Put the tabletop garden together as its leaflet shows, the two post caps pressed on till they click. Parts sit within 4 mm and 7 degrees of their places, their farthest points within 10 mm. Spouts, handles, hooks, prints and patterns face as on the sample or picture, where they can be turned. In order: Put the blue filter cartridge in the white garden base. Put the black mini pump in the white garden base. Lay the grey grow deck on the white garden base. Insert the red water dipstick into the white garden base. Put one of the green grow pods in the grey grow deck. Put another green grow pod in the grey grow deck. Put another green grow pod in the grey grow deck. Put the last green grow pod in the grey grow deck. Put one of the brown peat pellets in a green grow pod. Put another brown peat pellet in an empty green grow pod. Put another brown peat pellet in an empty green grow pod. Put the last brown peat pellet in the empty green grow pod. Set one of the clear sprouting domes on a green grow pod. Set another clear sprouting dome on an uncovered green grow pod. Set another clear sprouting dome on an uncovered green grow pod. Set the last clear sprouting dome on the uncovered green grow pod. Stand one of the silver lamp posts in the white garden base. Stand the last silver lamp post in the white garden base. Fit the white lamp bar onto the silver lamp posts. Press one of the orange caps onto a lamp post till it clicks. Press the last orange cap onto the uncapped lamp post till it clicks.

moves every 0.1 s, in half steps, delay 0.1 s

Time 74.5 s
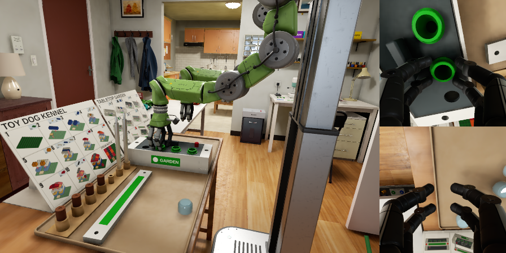C517 R499584559500600500474500403024t518480646i518520647m482520647r482480646e568516524 L471593473500600500450500414035t519526647i518475647m482475647r482526647e537522434

L500474500t500507500i500489500m500492500r500507500
L499454509i500492500
L496442521i500497500
L492450544
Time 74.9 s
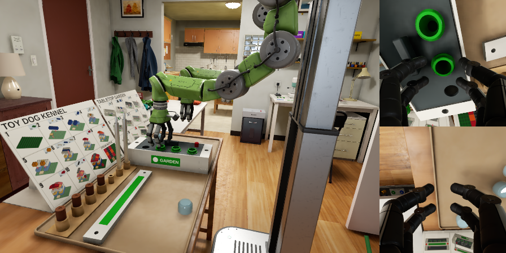C517 R499584559500600500474500403024t518480646i518520647m482520647r482480646e568516524 L470584475500600500450500414051t519533647i518466647m482467647r482532647e536519435

L487466567i500501500
L481484587500502500500
L480498598502506504500
L480506601508512510500
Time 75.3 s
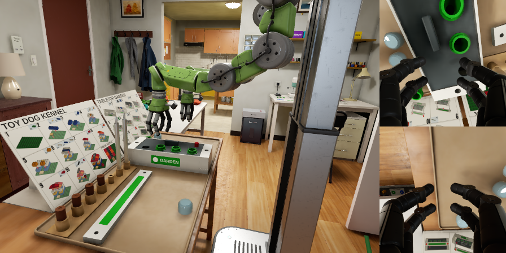C517 R499584559500600500474500403024t518480646i518520647m482520647r482480646e568516524 L466580493499600500448499415050t519533647i518466647m482467647r482533647e528514446

L481512599512520515500
L483522593515522518500
L485530585516522519500
L488538565514520516500
